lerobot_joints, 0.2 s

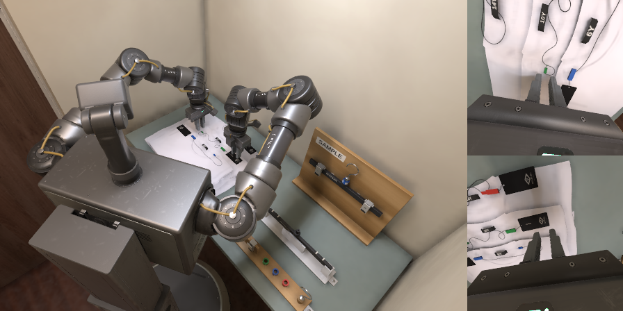R joints 111 15 -123 107 -58 12 31, 494 -131 78, 0 0 -100, -51 -86 0, 19. L joints 104 -1 -132 69 -54 28 -135, 613 81 47, 1 0 -100, -87 49 -1, 16. Torso joints 720. Base. Camera -263 -347 1005, 61 18 -77, 32 -95 3
{"right_j1.pos": 111.0, "right_j2.pos": 14.5, "right_j3.pos": -122.7, "right_j4.pos": 107.0, "right_j5.pos": -58.4, "right_j6.pos": 12.0, "right_j7.pos": 30.6, "right_grip.pos": 17, "left_j1.pos": 104.5, "left_j2.pos": -1.5, "left_j3.pos": -132.1, "left_j4.pos": 69.2, "left_j5.pos": -53.6, "left_j6.pos": 27.6, "left_j7.pos": -135.3, "left_grip.pos": 14, "t1.pos": 719.9, "forward.pos": 0.0, "left.pos": 0.0, "turn_left.pos": 0.0}

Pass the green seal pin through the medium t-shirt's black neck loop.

{"right_j1.pos": 111.1, "right_j2.pos": 14.6, "right_j3.pos": -122.6, "right_j4.pos": 107.4, "right_j5.pos": -58.5, "right_j6.pos": 11.8, "right_j7.pos": 30.9, "right_grip.pos": 17, "left_j1.pos": 104.7, "left_j2.pos": -1.1, "left_j3.pos": -131.8, "left_j4.pos": 70.0, "left_j5.pos": -53.6, "left_j6.pos": 27.2, "left_j7.pos": -135.0, "left_grip.pos": 14, "t1.pos": 719.8, "forward.pos": 0.3, "left.pos": 0.0, "turn_left.pos": 0.0}
